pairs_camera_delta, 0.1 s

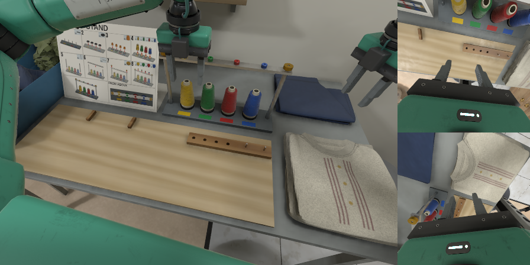R 377 -90 449, -1 64 77, 29 74 -61, 42. L -31 -142 486, -1 64 77, 98 17 -13, 60. Base. Head 15 50. Camera 538, 1 -64 -77

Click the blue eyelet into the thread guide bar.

R: position x=+0 y=+0 z=+0 | L: position x=-30 y=+13 z=-8 rotation rx=-0.1 ry=-0.3 rz=+0.3 | base forward=+0 left=+0 turn_left=+0.0 | head pan=-0.1 tilt=-0.1
